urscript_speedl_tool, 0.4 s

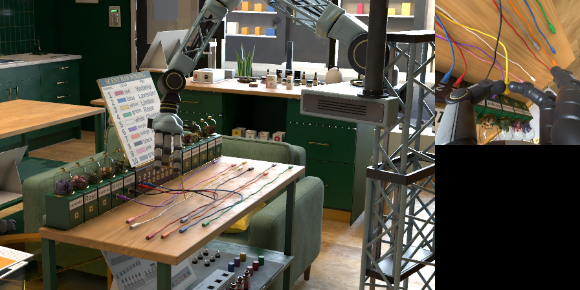R -167 550 2098, -8 95 -31, 21 -29 -93, 3, tips 0 -15 158, 30 95 176, 0 11 160, -30 96 176. Base. Camera 1569, 0 22 98, 100 -2 0

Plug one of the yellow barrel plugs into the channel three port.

speedl(in_tool([0.042, -0.146, 0.015, -0.15, -0.17, 0.62]), a=5)
rq_move(255)
set_thumb([0.000, 0.000, 0.000])
set_index([0.000, 0.000, 0.000])
set_middle([0.000, 0.000, 0.000])
set_ring([0.000, 0.000, 0.000])
set_base([0.000, 0.000, 0.000])
